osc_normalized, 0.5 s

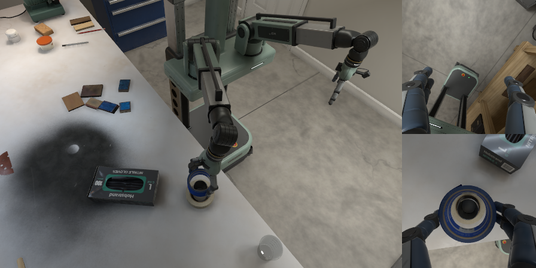R 574 -546 1023, -3 -31 -95, -99 10 0, 89, tips 0 -56 145, 12 50 147, -12 50 147. L 580 171 1073, 0 0 -100, 47 -88 0, 126, tips 0 75 145, 12 -74 147, -12 -74 147. Camera 873 -781 1848, -46 35 -82, 58 81 2

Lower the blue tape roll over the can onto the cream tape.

[-0.005, -0.003, -0.026, 0.000, 0.000, 0.000, -0.18, 0.000, 0.000, 0.000, 0.000, 0.000, 0.000, 0.000, 0.000, 0.000, 0.000, 0.000, 0.000, 0.000, 0.000, 0.000, -1.00, 0.000, 0.000, 0.000, 0.000, 0.000, 0.000, 0.000, 0.000, 0.000]
